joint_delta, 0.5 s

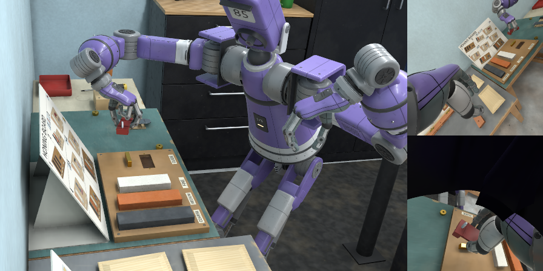R joints 119 63 -84 96 130 -98 -92, 416 -245 138, -5 5 -100, -64 77 6, 31, tips 15 23 124, 23 69 126, 6 69 125, -10 43 55. L joints 112 75 -32 92 110 -106 -23, 421 382 341, 0 0 -100, -65 76 0, 30, tips 15 -24 124, 21 -69 126, 4 -69 125, -12 -70 122. Torso joints 365. Base. Camera 1311 860 834, -67 -58 -45, -69 72 9

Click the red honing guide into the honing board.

R428413458566456540416485t502516496i499490498m500494498r500500500 L500500500500500500500501t500500500i500500500m500500500r500500500 B500500500
